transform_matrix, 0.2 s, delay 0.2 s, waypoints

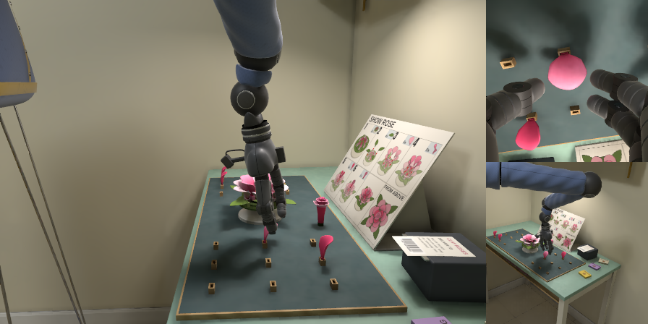R 696 -290 885, 18 -3 -98, 48 88 6, 48, tips 0 -36 177, 15 34 178, -15 34 178. Base. Camera 435 -926 1174, 28 93 -23, 96 -29 -2
matrix: -0.860 0.475 0.184 0.696 0.478 0.878 -0.030 -0.290 -0.176 0.062 -0.982 0.885; gripper: 0.048; thumb: 0.000 -0.036 0.177; index: 0.015 0.034 0.178; middle: -0.015 0.034 0.178
base: 0.000 0.000 0.000

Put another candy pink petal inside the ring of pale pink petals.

matrix: -0.859 0.475 0.193 0.696 0.478 0.878 -0.030 -0.290 -0.184 0.067 -0.981 0.872; gripper: 0.047; thumb: 0.000 -0.036 0.176; index: 0.015 0.034 0.177
